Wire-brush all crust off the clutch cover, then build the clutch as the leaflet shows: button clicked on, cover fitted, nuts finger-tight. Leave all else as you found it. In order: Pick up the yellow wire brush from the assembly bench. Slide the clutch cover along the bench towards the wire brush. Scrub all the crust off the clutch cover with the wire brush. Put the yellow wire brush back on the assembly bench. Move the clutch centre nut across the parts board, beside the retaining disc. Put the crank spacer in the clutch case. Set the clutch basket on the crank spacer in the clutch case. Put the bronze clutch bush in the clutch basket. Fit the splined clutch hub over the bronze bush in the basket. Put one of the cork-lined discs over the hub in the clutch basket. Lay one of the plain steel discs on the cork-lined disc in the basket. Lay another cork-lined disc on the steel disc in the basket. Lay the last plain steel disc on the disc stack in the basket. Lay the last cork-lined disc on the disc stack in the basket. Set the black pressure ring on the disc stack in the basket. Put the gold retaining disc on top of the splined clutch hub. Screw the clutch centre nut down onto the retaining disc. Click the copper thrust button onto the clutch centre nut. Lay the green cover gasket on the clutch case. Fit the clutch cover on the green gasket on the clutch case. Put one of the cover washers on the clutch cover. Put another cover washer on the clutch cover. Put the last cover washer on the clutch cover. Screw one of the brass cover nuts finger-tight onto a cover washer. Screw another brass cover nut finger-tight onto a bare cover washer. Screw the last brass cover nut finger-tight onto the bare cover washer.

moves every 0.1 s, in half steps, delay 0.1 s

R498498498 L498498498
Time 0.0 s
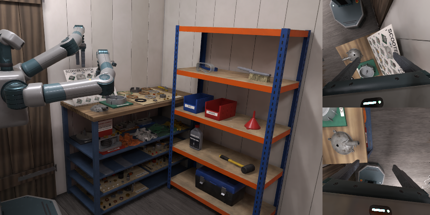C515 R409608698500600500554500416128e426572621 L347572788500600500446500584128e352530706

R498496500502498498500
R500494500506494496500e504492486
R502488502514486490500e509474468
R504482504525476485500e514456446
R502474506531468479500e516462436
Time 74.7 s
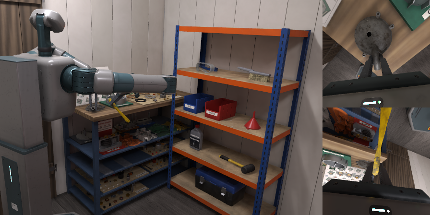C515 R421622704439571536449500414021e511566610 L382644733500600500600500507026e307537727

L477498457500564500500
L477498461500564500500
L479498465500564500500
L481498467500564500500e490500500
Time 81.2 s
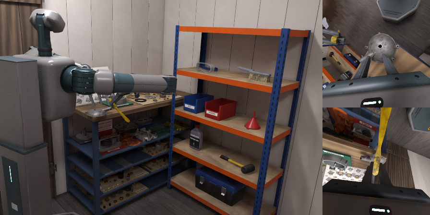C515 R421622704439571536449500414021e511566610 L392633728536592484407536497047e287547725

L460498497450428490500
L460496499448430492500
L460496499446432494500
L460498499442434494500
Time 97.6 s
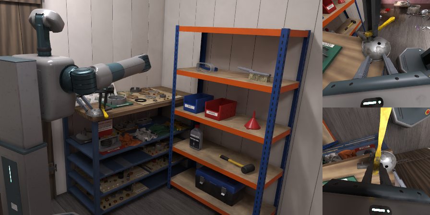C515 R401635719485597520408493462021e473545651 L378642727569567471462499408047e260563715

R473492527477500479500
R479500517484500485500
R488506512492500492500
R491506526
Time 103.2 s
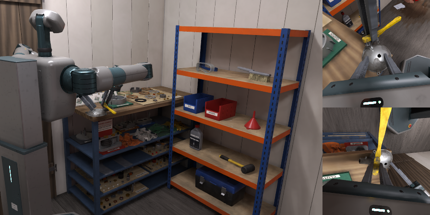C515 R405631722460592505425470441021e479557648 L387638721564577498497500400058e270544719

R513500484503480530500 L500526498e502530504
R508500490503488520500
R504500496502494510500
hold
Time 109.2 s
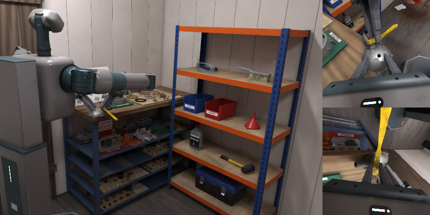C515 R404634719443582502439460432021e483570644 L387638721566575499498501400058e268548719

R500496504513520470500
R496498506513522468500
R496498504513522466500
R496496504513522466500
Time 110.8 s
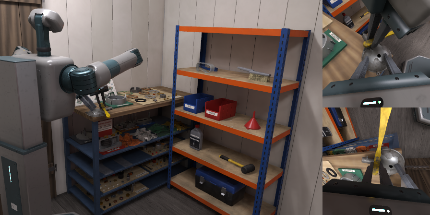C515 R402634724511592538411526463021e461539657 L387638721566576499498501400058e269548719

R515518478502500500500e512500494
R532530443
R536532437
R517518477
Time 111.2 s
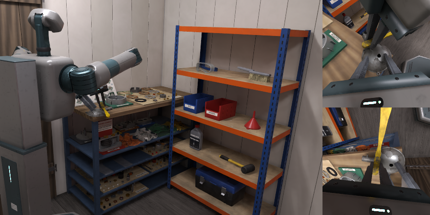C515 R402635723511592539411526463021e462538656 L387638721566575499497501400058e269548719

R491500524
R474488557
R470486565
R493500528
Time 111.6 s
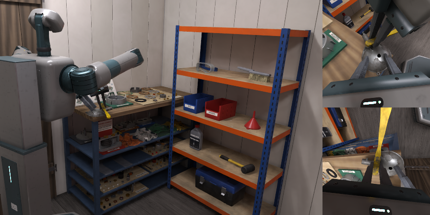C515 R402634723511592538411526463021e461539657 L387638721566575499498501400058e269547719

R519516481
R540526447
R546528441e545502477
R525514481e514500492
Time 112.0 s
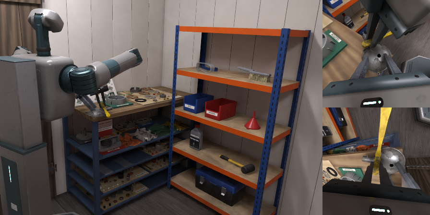C515 R403634723511592539411526463021e462539656 L387638721566575499497501400058e269548719

R499498528e482500509
R482486563e457504523
R480484569e455504523
R501498530
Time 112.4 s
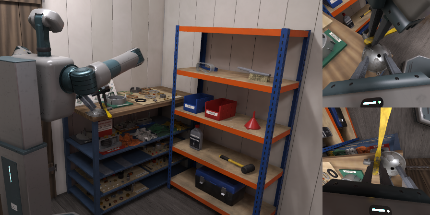C515 R404634724511592538411525463021e462538656 L387638721566575499498501400058e269548719

R525514483
R544524449
R548528442
R525514481
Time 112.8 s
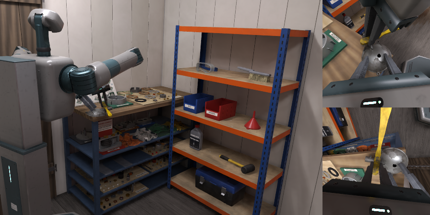C515 R406634724510592539411526463021e464538655 L387638721566575499497501400058e269548719

R499498528
R482484563
R480484567
R499498528
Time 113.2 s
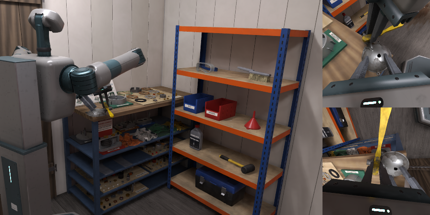C515 R407633725511592538411525463021e464538655 L387638721566575499498501400058e269548719

R525514481e518498491
R544524447
R546528441
R525514481
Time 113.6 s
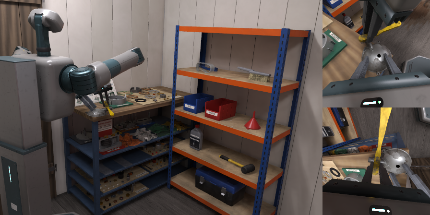C515 R409633725511592539411526463021e465537654 L387638721566575499497501400058e269548719

R499496528
R482484561
R478482567
R499496528
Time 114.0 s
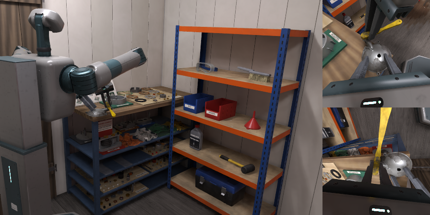C515 R410632726511592538411526463021e466537654 L388638721566575499498501400058e269548719

R520510487
R527516471
hold
hold
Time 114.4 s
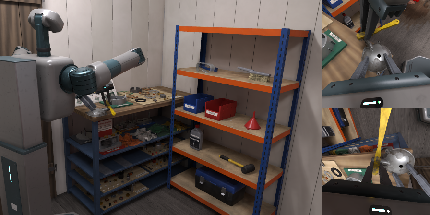C515 R411632728511592538411526463021e466537654 L388638721566575499497501400058e269548719

hold
R519514477
R531520461e529498483
R523510485
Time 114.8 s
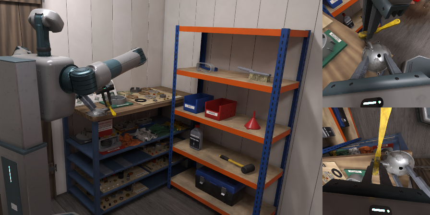C515 R412632726511592538411526463021e467537653 L388638721566575499497501400058e269548719

R501496528
R482482561
R478482565
R495496526
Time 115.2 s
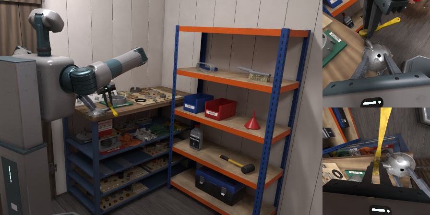C515 R413632727511592538411526463021e467537653 L388638721566575499498501400058e269548719

R517514479
R534526445
R536528439
R517514477
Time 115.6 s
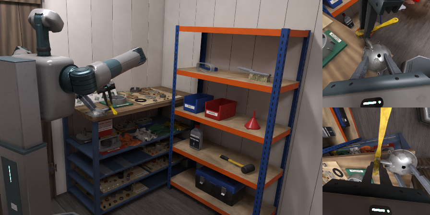C515 R414632727511592539411526463021e468537653 L388638721566575499497501400058e269548719

R491498524e473498515
R472486559e447498530
R468484563e447504530
R489498524
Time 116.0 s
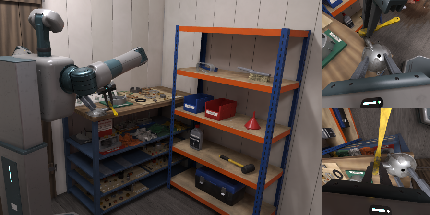C515 R414631728511592538411526463021e467536653 L388638721566575499498501400058e269548719

R515514476
R534526443
R536528437
R515514476
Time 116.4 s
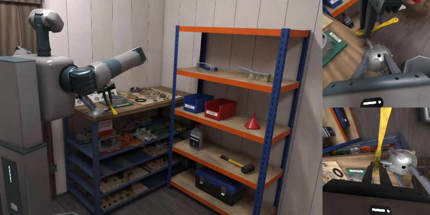C515 R414632727511592539411526463021e468536653 L388638721566575499497501400058e269548719

R489498526
R472484559
R470484563
R489498524
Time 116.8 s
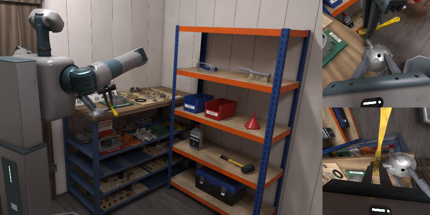C515 R414631728511592538411526463021e467537653 L388638721566575499498501400058e269548719

R515514476e516498491
R534526443e543496475
R536528437
R515514476
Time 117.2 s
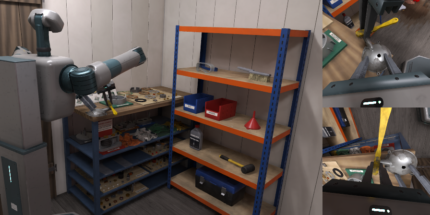C515 R414632727511592539411526463021e468536653 L388638721566575499497501400058e269548719

R491496520
R483482529
R488476514500500500500
R498478494512498504500
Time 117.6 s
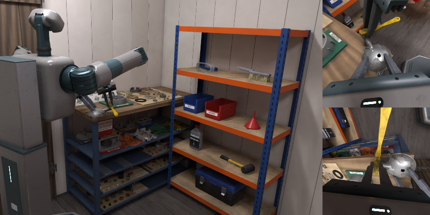C515 R414632727511592538411526463021e468536653 L388638721566575499497501400058e269548719

R504484486522494509500
R508498486532490513500
R508508490536490515500
R508514490538488515500
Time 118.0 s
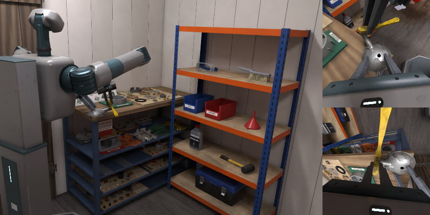C515 R414629725506587548411526463021e474536649 L388638721566575499497501400058e269548719

R508512490539488517500
R508512490539488517500
R510510490539488517500e568596442
R508508490532490513500e552578450
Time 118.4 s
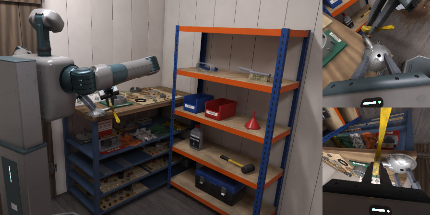C515 R416631724493573568411526463021e489549640 L388638721566575499497501400058e269547719

R506504492522494509500e533560463
R504502494516496507500
R502502496514496504500
R496504496514494506500e523590459
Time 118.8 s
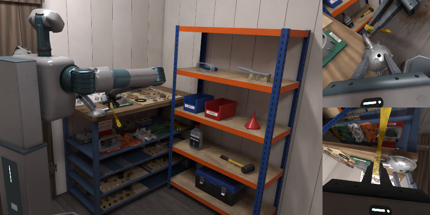C515 R417632722485561578411526463021e496561632 L388638721566575499497501400058e269547719

R498502498512496506500e524646437
R500502496512496506500e513686418
R508502496514496504500e497694408
R508502494516496505500e477684409
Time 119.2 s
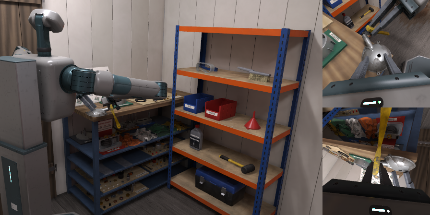C515 R416633722481555581411525462021e500582623 L388638721566575499497501400058e268548719

R510504494516498505500e463670413
R508502496516498505500e454646422
R508502496516498505500e452620430
R506504500516498507500e450602438
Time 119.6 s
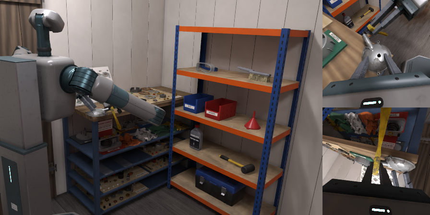C515 R418633721477547585411526462021e495613607 L388638721566575499497501400058e269547719

R502508508518496507500e442596444
R500512514514498506500e445578460
R497512520510500502500e458548485
R491494522e476516513
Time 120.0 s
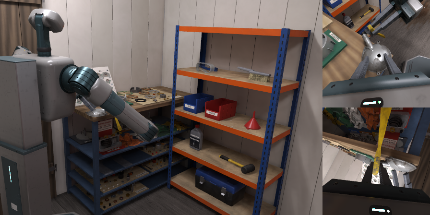C515 R418635722474538589411526463021e486630597 L388638721566575499497501400058e269547719

R481466523502500500500
hold
R502504502 L500524496
R518548489e495522464
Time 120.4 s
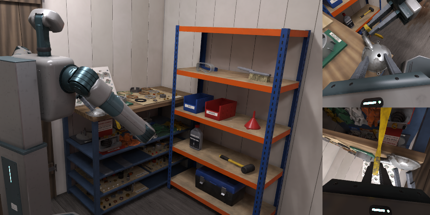C515 R416631725474536589411526463021e483631601 L388638721566575499498501400058e269547719

R531572481e482542441
Re465548455
R500500502
R479452515
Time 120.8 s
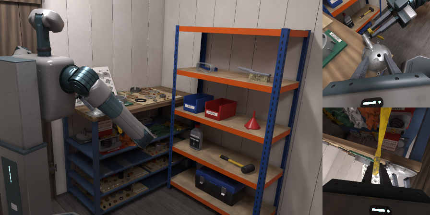C515 R420640723473536589411526463021e481637593 L388638721566575500498501400058e269548719

R469428523
R479452515
R500502502
R512532492
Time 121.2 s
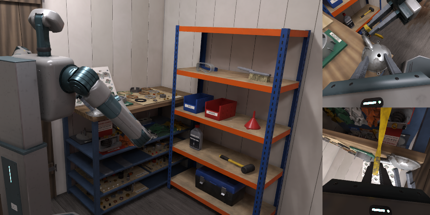C515 R416632726474536589411526463021e477636599 L388638721566575500498501400058e269548719

R512532492
R506514496
hold
hold
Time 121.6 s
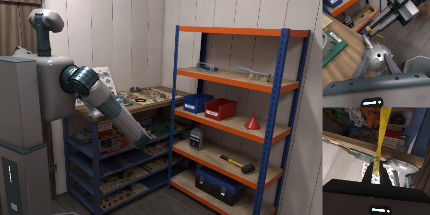C515 R418636724474536590411526463021e477638595 L388638721566575500498501400058e269548719

hold
R510526494
R516544489
R508520494
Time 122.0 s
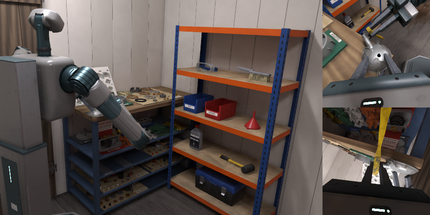C515 R419638724474536590411526463021e478638595 L388638721566575500498501400058e269548719

R490474508
R475436519e496482552
R473436519e496480554
R490476508
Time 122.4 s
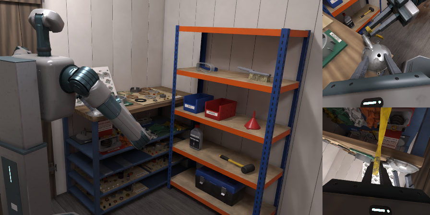C515 R417634725474536590411526463021e477638596 L388638721566575500498502400058e269548719

R510526494
R527562483
R529568483
R510524494
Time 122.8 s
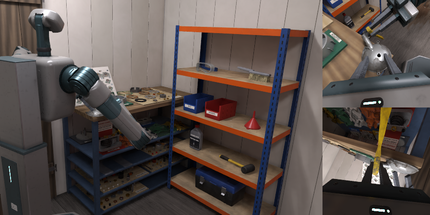C515 R419638724474536590411526463021e478638595 L388638721566575500498501400058e269548719

R490474508
R473438519e494482552
R473436519
R490476508
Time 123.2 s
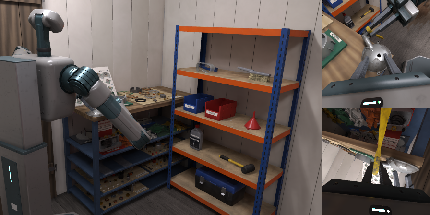C515 R417634725474536590411526463021e477638596 L388638721566575500498502400058e269548719

R510526494
R525562483
R527566483
R510522494
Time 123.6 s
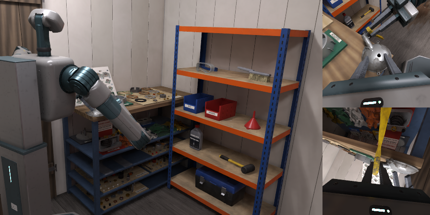C515 R419638724474536590411526463021e477638595 L388638721566575500498502400058e269548719

R492478506
R488458500
R497468484498500498500e516486507
R505482470494496496500
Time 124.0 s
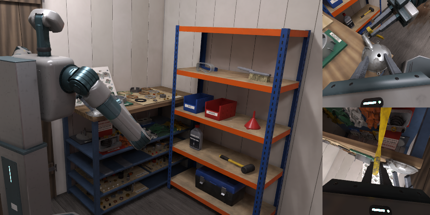C515 R418636723474536590411526463021e477639594 L388638721566575500498501400058e269548719

R505488470486490492500
R501496480478486485500
R494500490473482479500
R492502494469480477500
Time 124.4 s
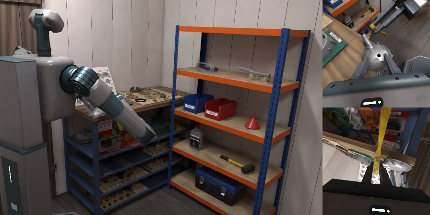C515 R418634719472546584415528456021e484632596 L388639721566575500498502400058e269548719

R492502496467478477500
R494502496467478477500
R494502494467478477500
R494502494467480475500
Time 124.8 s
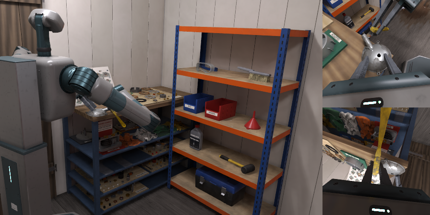C515 R417635718470565569426530439021e490619609 L388639721566575500498502400058e269548719

R494500494467480475500
R494500494469480475500
R496500492469478477500
R496498492469480477500
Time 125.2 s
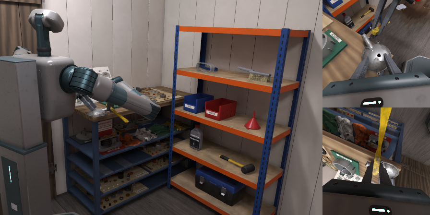C515 R416635717474582551440527425021e489606622 L388639721566575500498502400058e269548719

R498498492467480477500
R498498494467480477500
R498498492467480475500
R498496492469480475500
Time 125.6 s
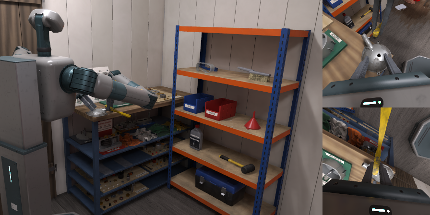C515 R415635716481594529454518413021e485594634 L388638721566575500498502400058e269548719

R498496492469480475500
R500496494469480477500
R500498494471480479500
R502510494479484483500
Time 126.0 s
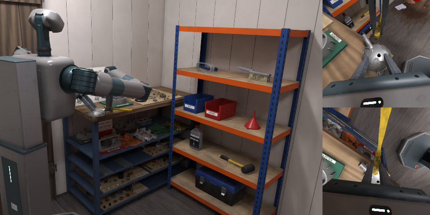C515 R414635715494599509467506406021e476585646 L388638721566575500498502400058e269548719

R502522496486490490500
R502530498494496494500
R500528496
R497520484
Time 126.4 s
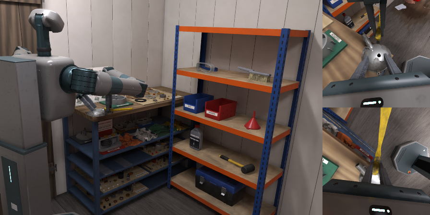C515 R415639714500600500473500404021e470582650 L388638721566575500498501400058e269548719

R493508474
R498506488
R506506514
R513506534
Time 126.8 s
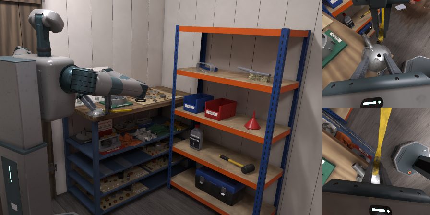C515 R414640712500600501474501404021e471584649 L388638721566575500498502400058e269548719

R513506538
R508506514
R499506484
R493506462
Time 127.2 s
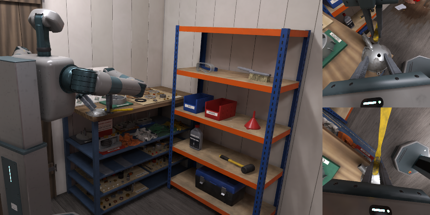C515 R415640717500600500473500404021e468582651 L388638721566575500498501400058e269548719

R491506458
R499506484
R506506510
R507506518
